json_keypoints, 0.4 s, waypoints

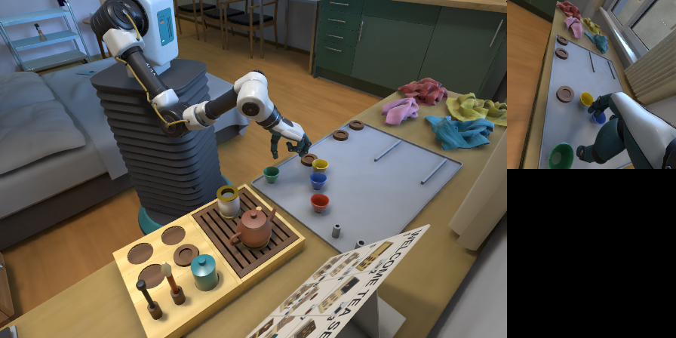R 596 -247 112, -1 1 -100, 88 47 0, 62, tips 15 8 125, 24 85 126, 7 85 125, -10 40 66, -22 39 60. Base. Camera 735 -941 631, -27 73 -63, 95 31 -4
{"arm": {"points": [596.3, -247.9, 232.1, 559.3, -265.7, 112.1, 631.8, -227.5, 112.1], "thumb": [14.7, 8.2, 124.7], "index": [24.1, 85.2, 125.8], "middle": [6.7, 85.1, 125.2], "ring": [-10.0, 40.1, 65.9], "little": [-21.6, 39.2, 59.8]}, "base": [0.0, 0.0, 0.000]}

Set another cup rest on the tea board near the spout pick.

{"arm": {"points": [641.9, -140.1, 177.5, 619.0, -173.7, 57.3, 665.4, -105.6, 57.6], "thumb": [14.5, 7.7, 124.7], "index": [24.1, 84.6, 125.8], "middle": [6.6, 84.7, 125.2], "ring": [-9.8, 40.3, 65.7], "little": [-21.3, 39.2, 59.2]}}
